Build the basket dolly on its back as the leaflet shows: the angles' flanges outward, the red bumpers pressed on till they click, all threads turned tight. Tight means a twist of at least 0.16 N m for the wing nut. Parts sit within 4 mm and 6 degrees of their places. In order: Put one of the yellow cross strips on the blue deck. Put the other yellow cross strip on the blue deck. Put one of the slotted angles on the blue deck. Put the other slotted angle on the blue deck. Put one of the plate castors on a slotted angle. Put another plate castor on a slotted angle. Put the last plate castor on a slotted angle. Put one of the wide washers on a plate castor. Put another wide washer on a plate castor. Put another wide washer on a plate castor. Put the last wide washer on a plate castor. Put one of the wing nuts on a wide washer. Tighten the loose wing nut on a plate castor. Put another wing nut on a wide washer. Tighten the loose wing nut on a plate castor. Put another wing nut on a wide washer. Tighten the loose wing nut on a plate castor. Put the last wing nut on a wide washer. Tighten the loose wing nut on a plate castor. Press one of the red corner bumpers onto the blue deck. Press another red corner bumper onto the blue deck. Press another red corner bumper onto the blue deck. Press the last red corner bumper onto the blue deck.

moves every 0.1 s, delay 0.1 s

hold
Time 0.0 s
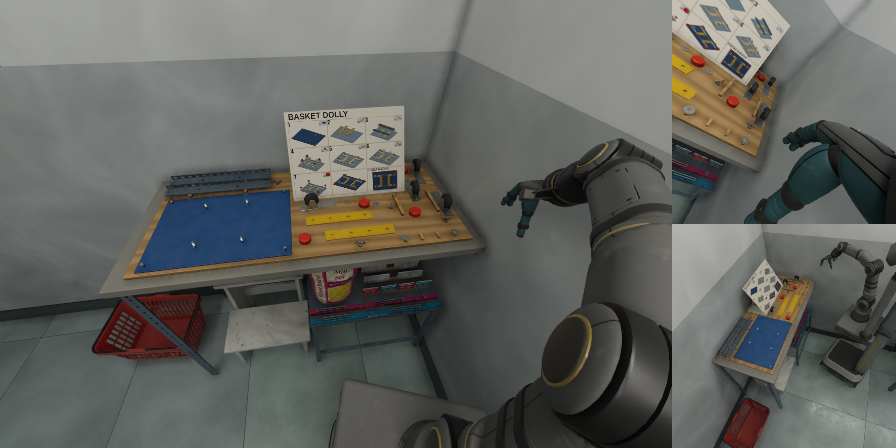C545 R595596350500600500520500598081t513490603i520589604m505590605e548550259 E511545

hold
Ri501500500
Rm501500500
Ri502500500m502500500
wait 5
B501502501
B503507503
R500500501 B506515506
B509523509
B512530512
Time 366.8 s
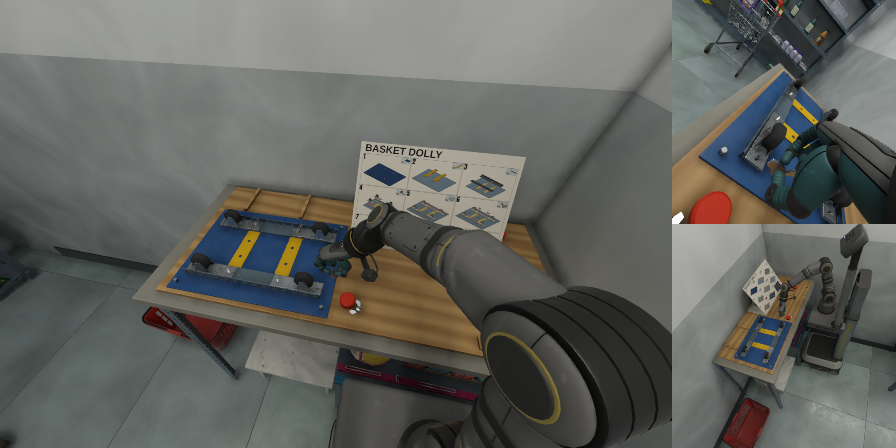C545 R494631338499600498407500537004t515527591i515550592m506537553e540550264 E511545

R452490513500532500500
R451491512501533500500
R451493509501533501500
R453498506501533501500e473506504
R458509503501532501500
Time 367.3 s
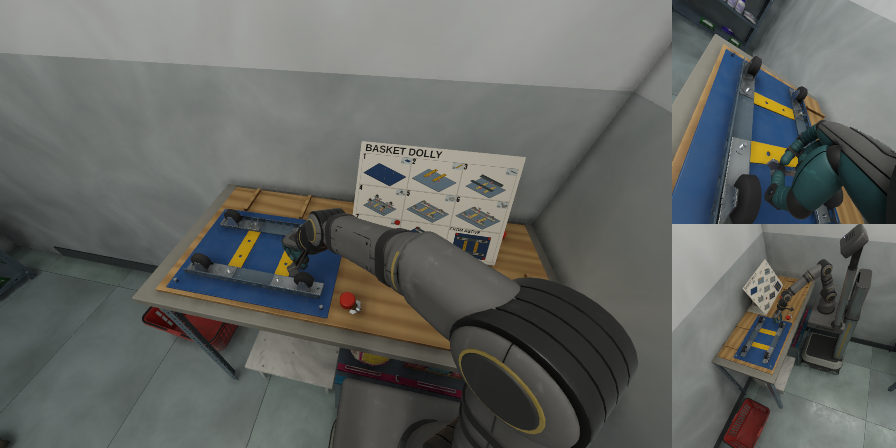C545 R472628343499600498437501577004t515527591i515550592m506537553e534551265 E511545

R465521501502530501500
R478530501502522501500
R490532500502514501500
R498524500
hold
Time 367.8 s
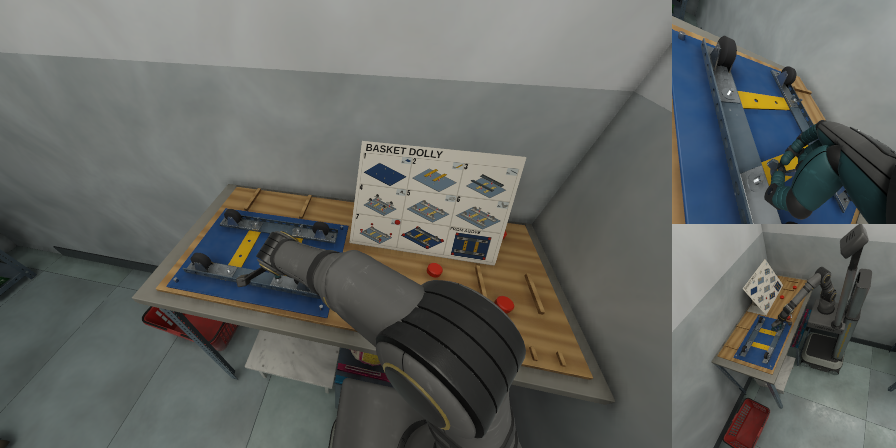C545 R460638343497600500467499595004t515527591i515550592m506537553e520555267 E511545

hold
hold
hold
R501502501499500501500
R501504501499500503500
R502507500499500505500
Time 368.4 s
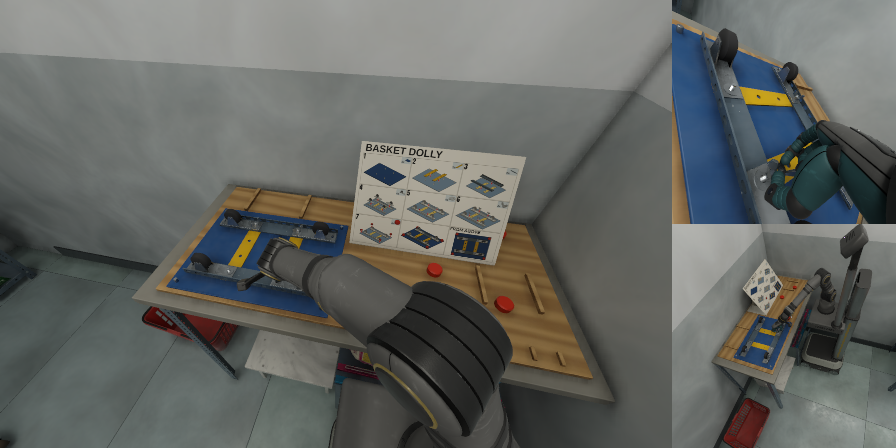C545 R460640343497600500468499595004t515527591i515550592m506537553e518556268 E511545

R502509500499500505500
R501509500499500504500
R501508500
R501507500
R501507500499503500500t500504499i501494497
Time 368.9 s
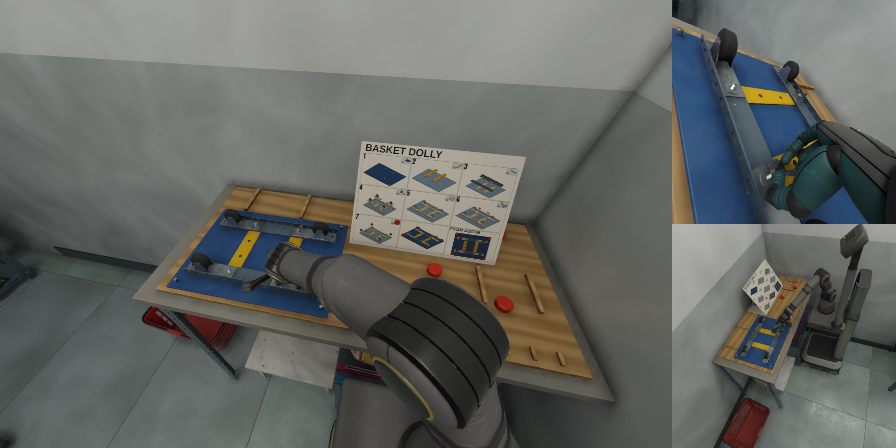C545 R460644343491600499468498595004t515527590i515550592m506537553e518556269 E511545

R502505500499519500500
R502502500500536500500
R502501500501537499500
R501501500501524499500
R501501501501510500500
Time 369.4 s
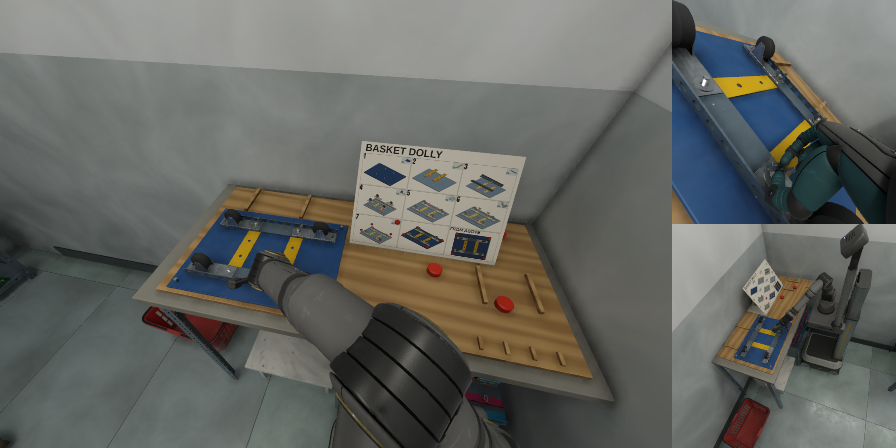C545 R460645343491600501503499600005t514526590i515550592m506537553e511559264 E511545

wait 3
Rt501502500i501498499
Rt500499500i500501500
hold
Rt499498500i499502500
Rt499497500i499503500
Rt499496501i499504500
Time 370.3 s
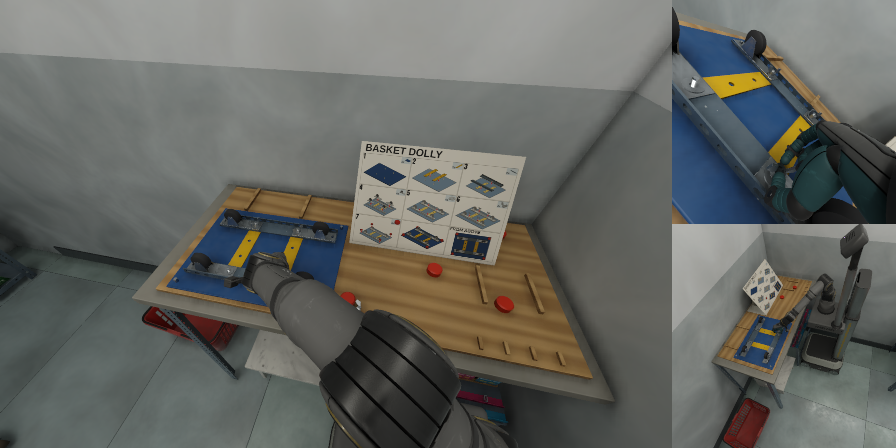C545 R460645343491600502508498600006t514525590i515550592m506537553e509560263 E511545

Rt500491501i499509500m500499504
Rt500495501m500500505
Rt501498500m500500505
Rm500500505
R503499499497493498500m500500504
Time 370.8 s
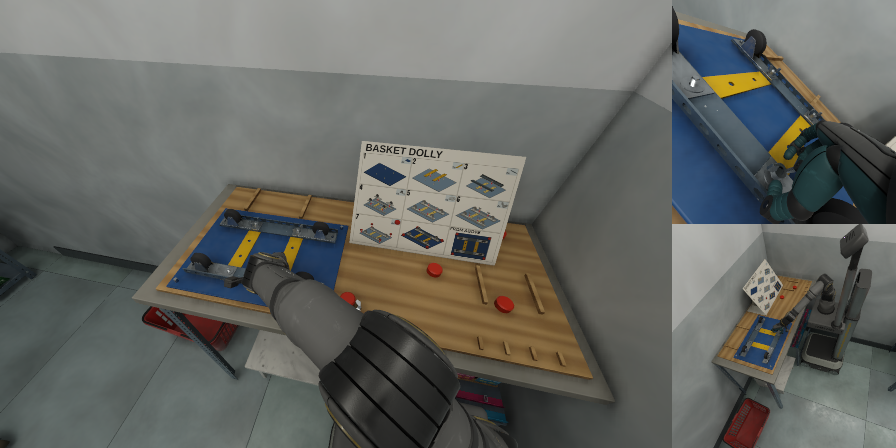C545 R460645343491600503508498600018t513517591i514560592m506537558e509560263 E511545

R505498498493483496500
R507497498491474493500m499500503
R507496498490471492500m499500503
R507495498493476494500
R509496497496486497500m500500501
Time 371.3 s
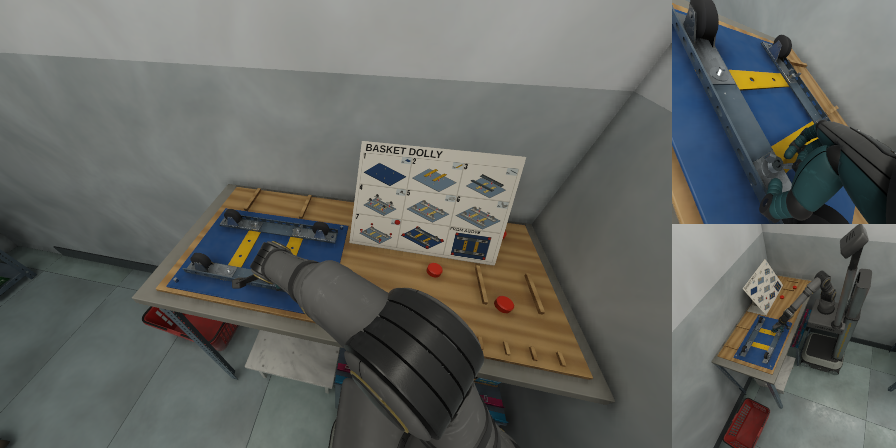C545 R462645342500600492482508598018t514518590i514560592m505537563e515558268 E511545

R511498493m500500499
R511500488
R507500484
R503500482
R495500483
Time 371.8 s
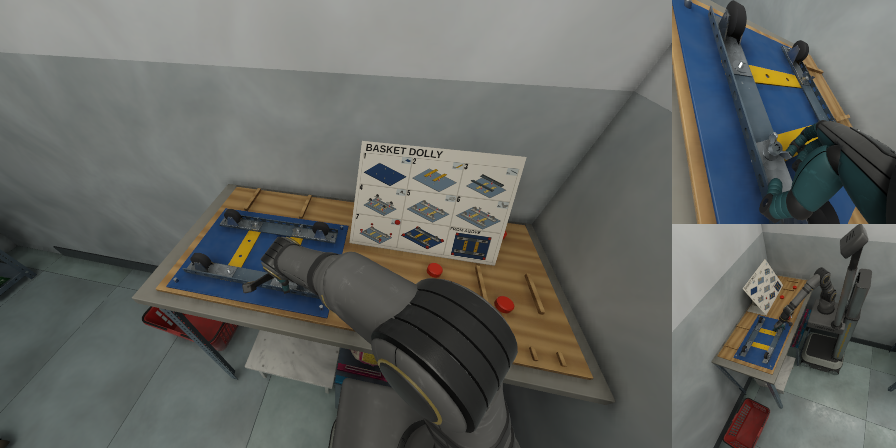C545 R466644338503599489471512595019t514518590i514562592m505537562e520555267 E511545

R487499487i500497499
R487494495
R492487504
R493486509i501497499
R491491512i500498499
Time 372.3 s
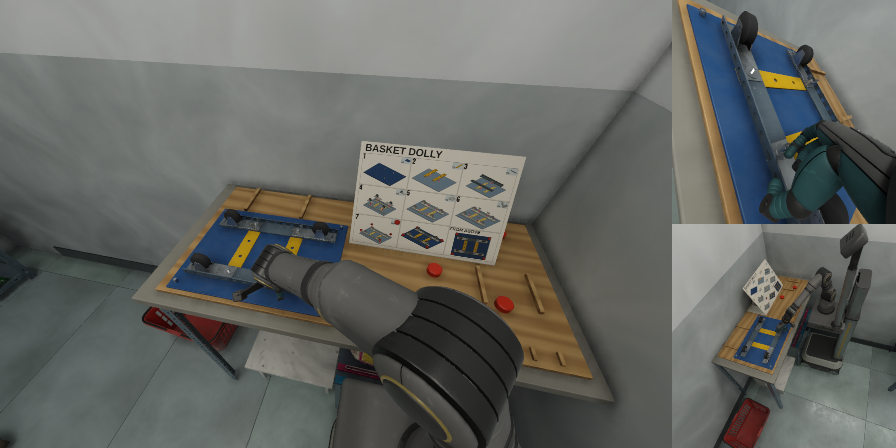C545 R462642334504599488471512595018t514518590i514561592m505537562e519555266 E511545

R490502512i500499500
R493511511i500501500
R499513511
R507508511500500500500
R514503509
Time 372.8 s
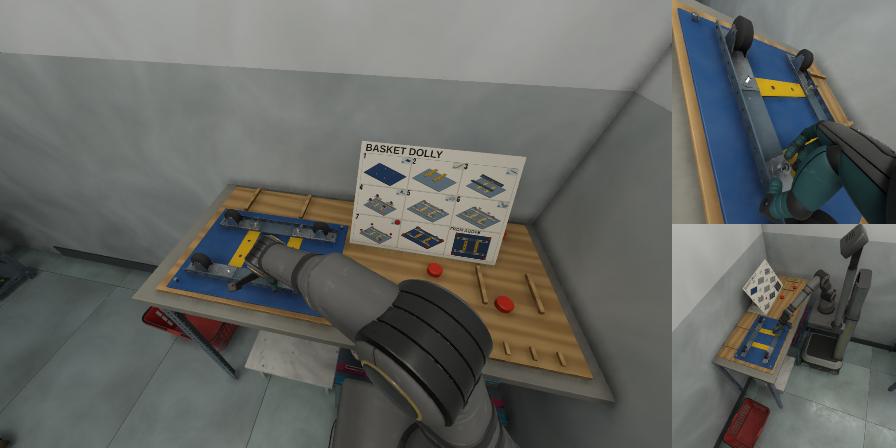C545 R459643339504599489471512595017t514518590i514560591m505537562e516558269 E511545

R518500504
R518499496
R516499490i499500501
R510499484
R503500481
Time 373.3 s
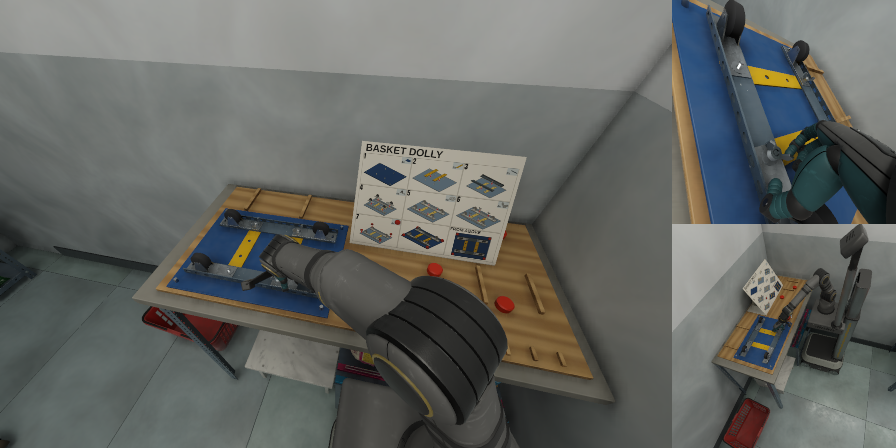C545 R465644339504599489471512595018t514518590i514562592m505537562e519556269 E511545

R495500483
R487499487i500497499
R487494495i500496499
R491487503
R493486509
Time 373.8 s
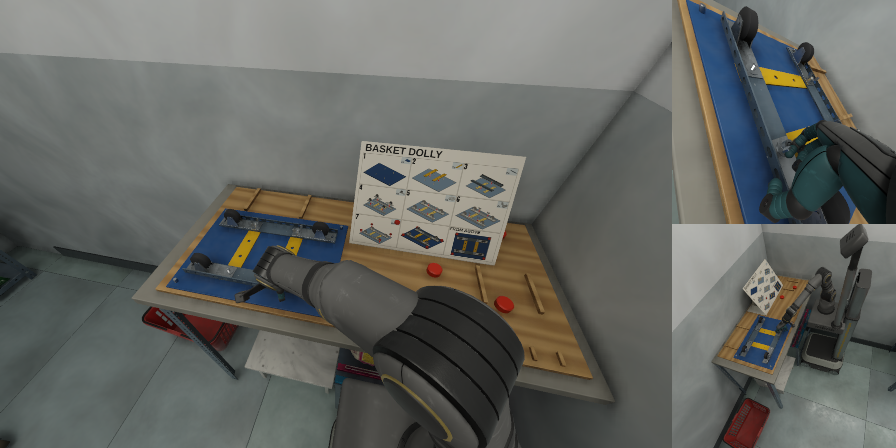C545 R463644333504599488471512595019t514518590i513562592m505537562e519555266 E511545

R491491512i500498499
R490502512
R493511511i500501500
R499512511
R507508512
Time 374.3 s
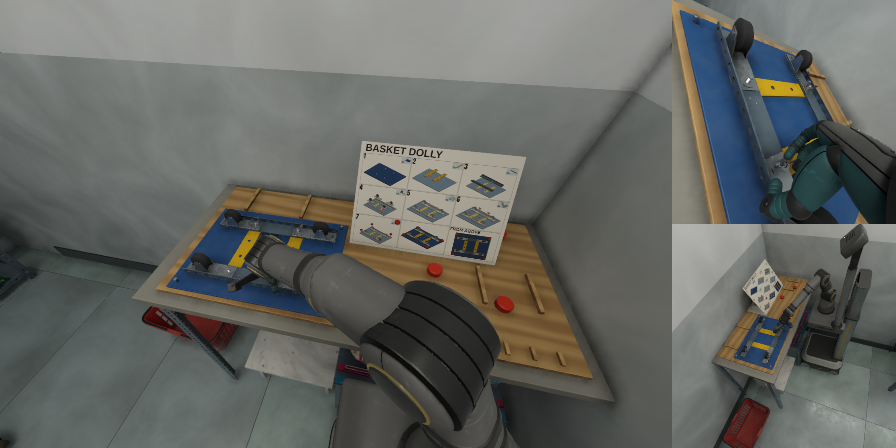C545 R459642338504599488471512595017t514518590i514559591m505537562e517557269 E511545

R514503509i500501500
R518500504
R517499496
R516499490
R511499484
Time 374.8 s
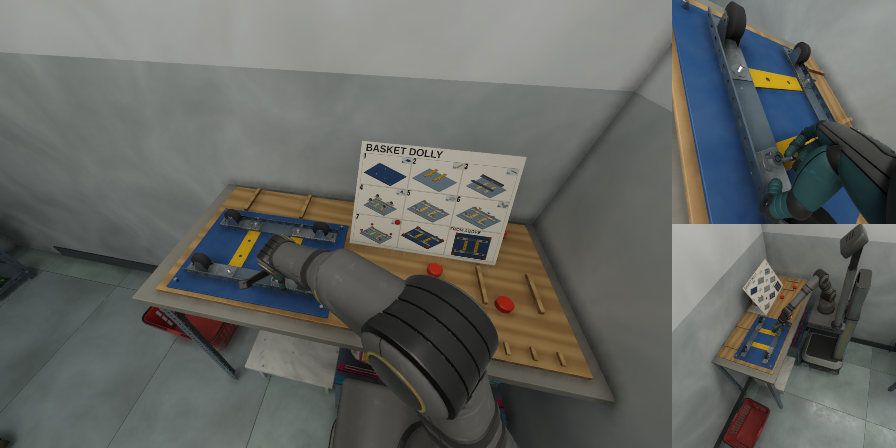C545 R464644340504599489471512595018t514518590i514562592m505537562e518557270 E511545

R503499481
R494499482i500497500
R487499487
R487495495i500496499
R492487504i500496499
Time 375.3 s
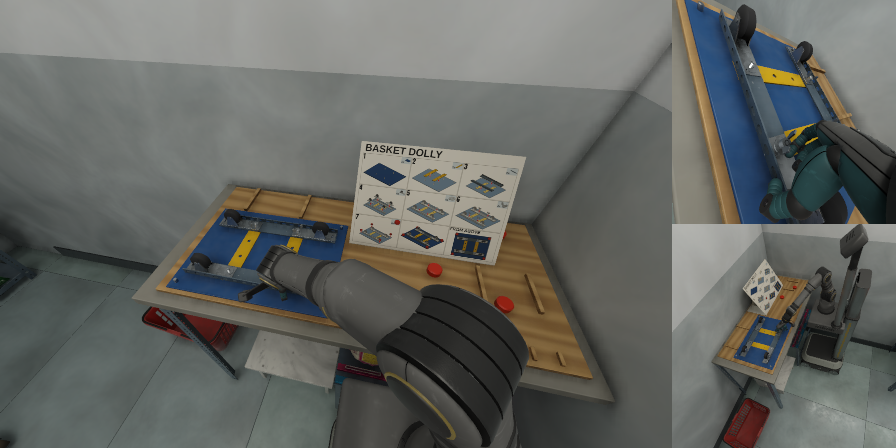C545 R464644334504599489471512595019t514518590i513562592m505537562e520555266 E511545

R493486510
R491491512i500498499
R491502512i500501500
R493511511
R496512508
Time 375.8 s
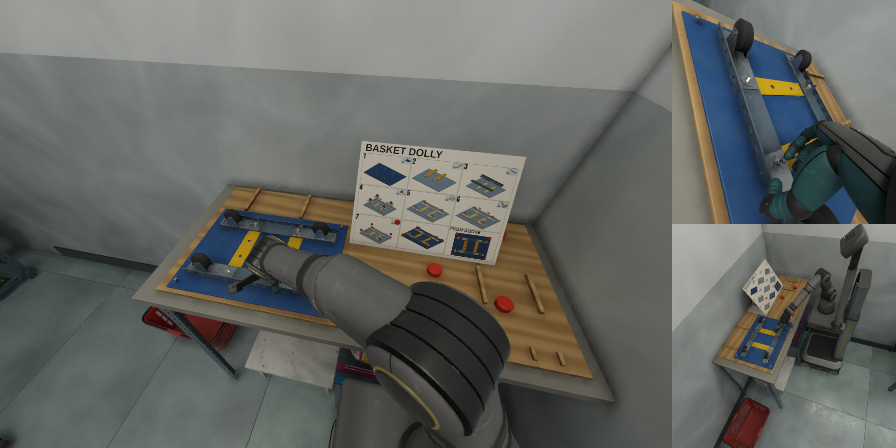C545 R460641337504599488471512595017t514518590i514559591m505537562e518556268 E511545

R499508505i500501500
hold
hold
R501499500
hold
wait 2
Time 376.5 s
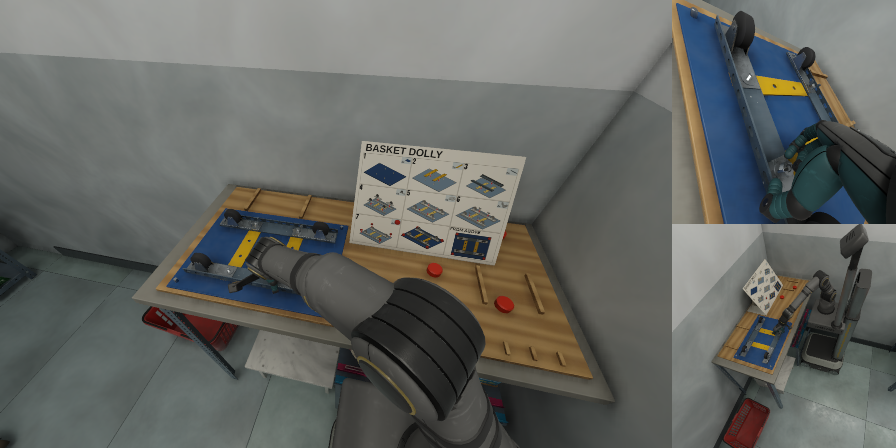C545 R458644339504599489471512595018t514518590i514561591m505537562e515558270 E511545

R501499500
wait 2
R506499505
R511499508
R517499506
R518500500
R517500493
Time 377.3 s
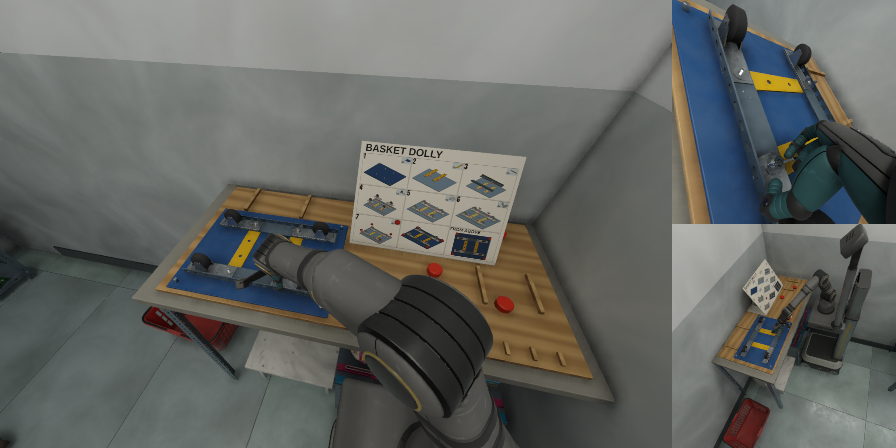C545 R462644340504599489471512595018t514518590i514561591m505537562e517558270 E511545

R515500488
R507499483
R500499481
R491499484i500497500
R486498490
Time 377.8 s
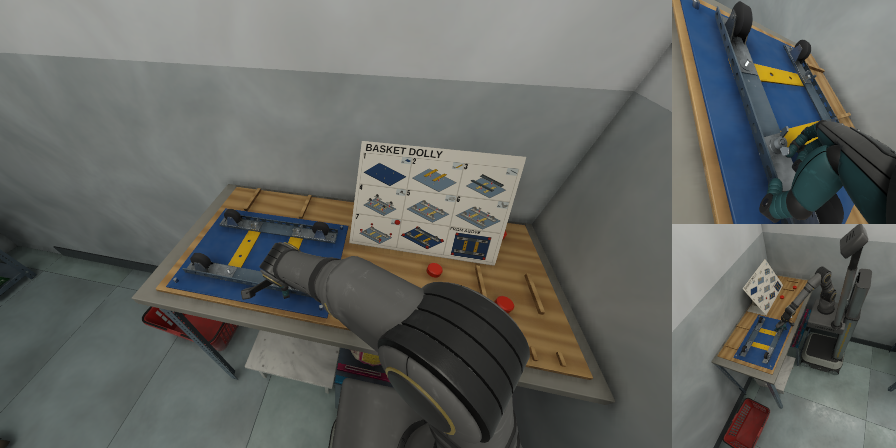C545 R465644335504599489471512595019t514518590i513563592m505537562e520555266 E511545

R488492499i500496499
R493486506
R493487510i500497499
R490495512i500499500
R491506512i500501500
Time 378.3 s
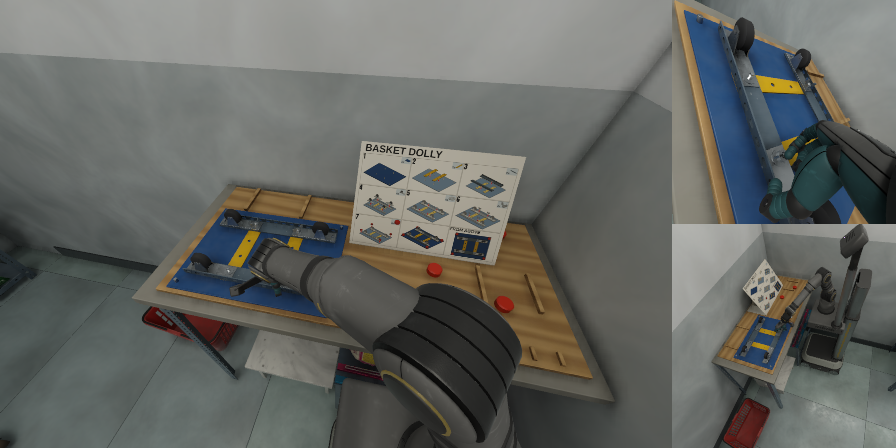C545 R461640336504599489471512595017t514518590i514559591m505537562e519555267 E511545

R494513511
R502511511
R510506511
R516501507
R518499501
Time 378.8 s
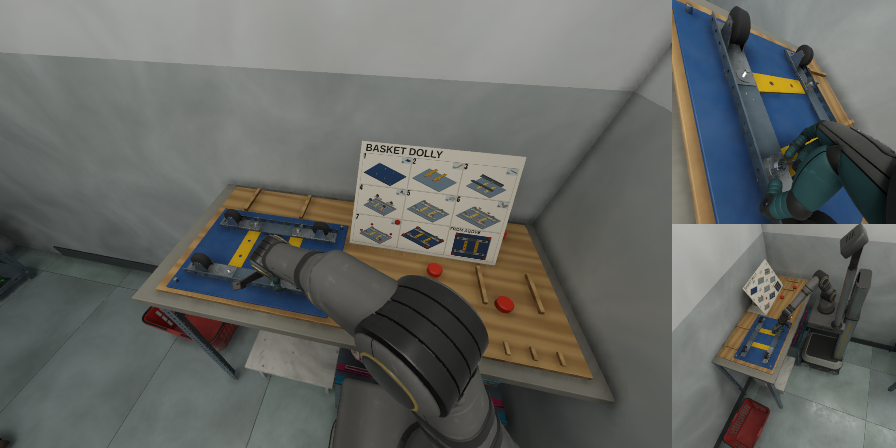C545 R461644340504599488471512595017t514518590i514560591m505537562e516558270 E511545

R517499493
R515499487
R507500482
R500500481
R491500484
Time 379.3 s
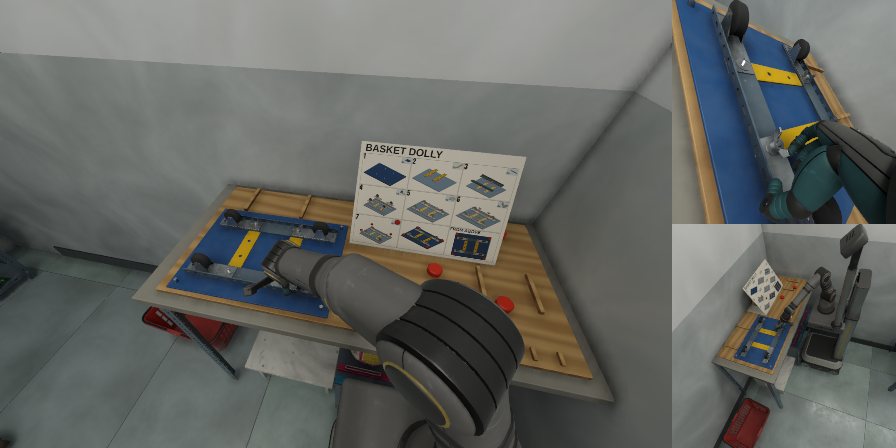C545 R466644336504599489471512595019t514518590i514563592m505537562e520555267 E511545

R486497490i500497500
R488491499
R493485506i500497500
R493487510
R490495512
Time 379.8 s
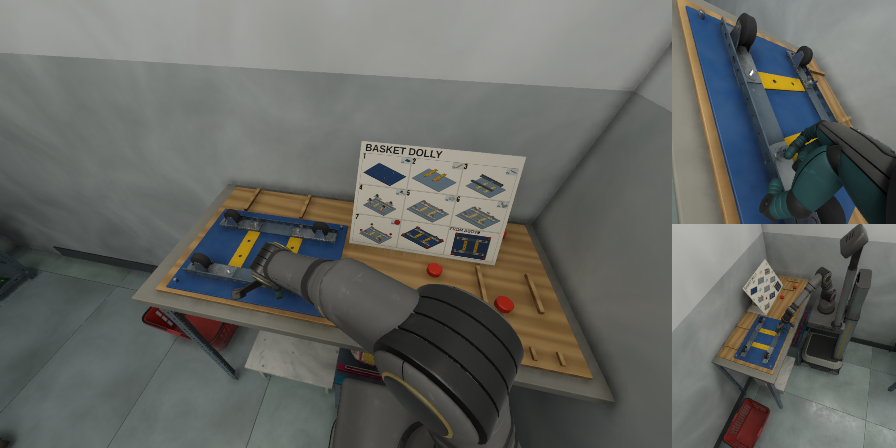C545 R462641334504599489471512595017t514518590i514560592m505537562e520555266 E511545

R491506512i500501500
R494513511
R502511511
R510506511
R516501507
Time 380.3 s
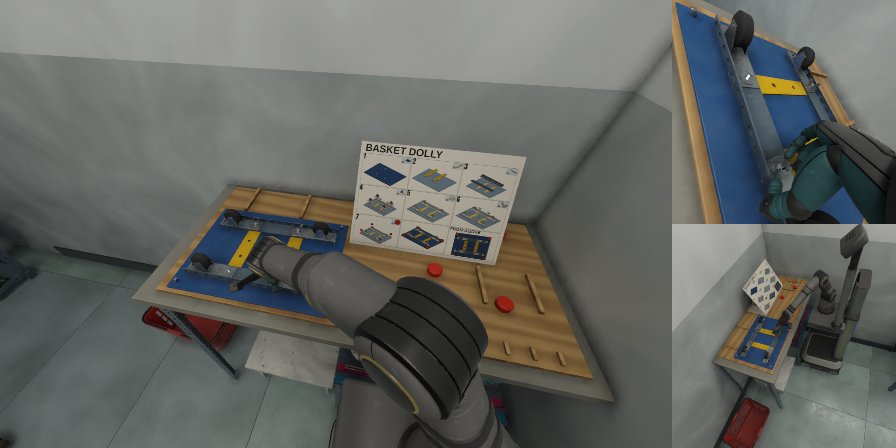C545 R459644339504599488471512595018t514518590i514560592m505537562e516558270 E511545

R518499501
R517499493
R515500487
R507500482
R500499481i500498499
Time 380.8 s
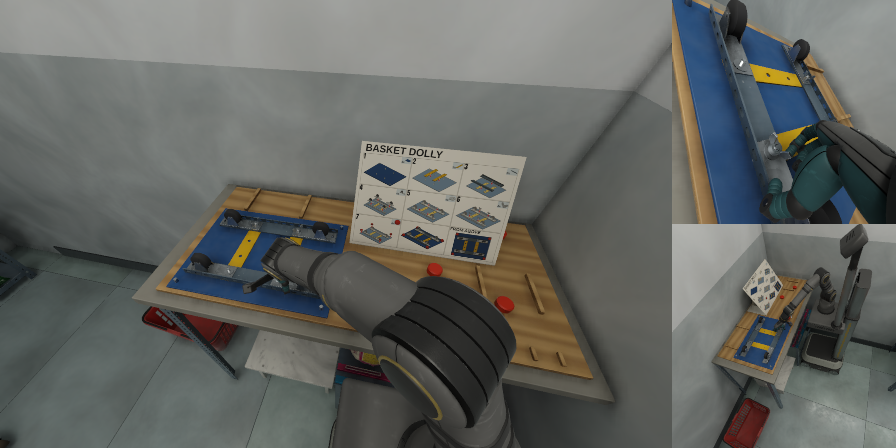C545 R466644338504599489471512595019t514518590i514563592m505537562e520556268 E511545

R491499484i500497499
R486498490
R488492499i500496499
R493485507
R493487511i500497499
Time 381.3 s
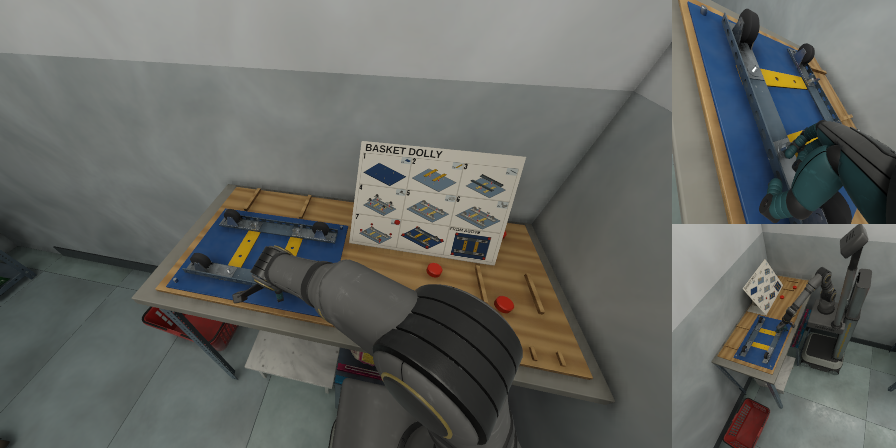C545 R462643333504599488471512595018t514518590i514560592m505537562e519555266 E511545

R491495512e490505505
R491506511i500501500
R493512510
R497511507i500502501
R500506504
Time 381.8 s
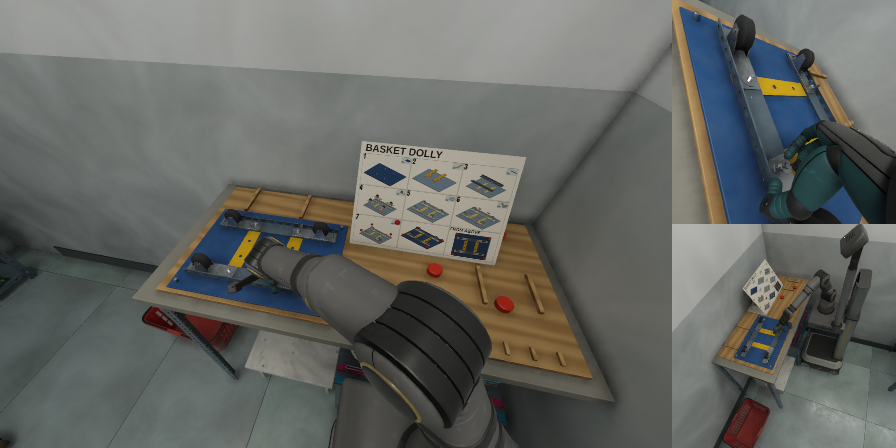C545 R459644338504599488471512595017t514518590i514560591m505537562e516558269 E511545

hold
hold
hold
R506499504
R512499508
R517499507
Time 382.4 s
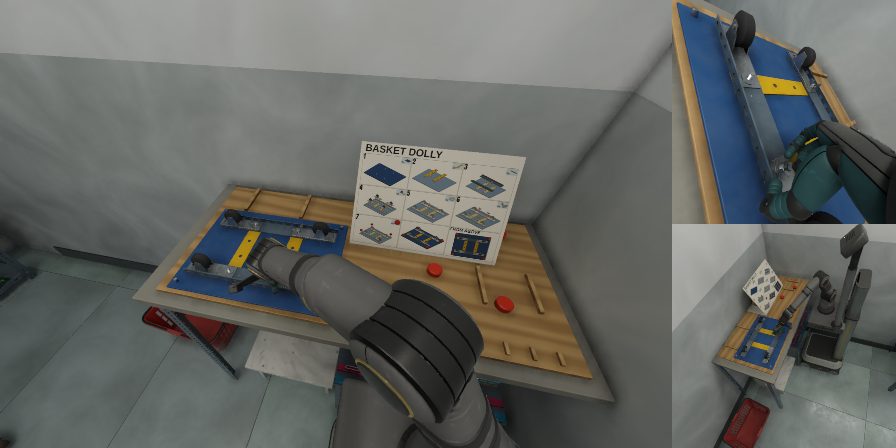C545 R459645339504599489471512595018t514518590i514561592m505537562e515558270 E511545

R518499501
R517499493
R514500487i499499499
R507500483
R499500481i500497499
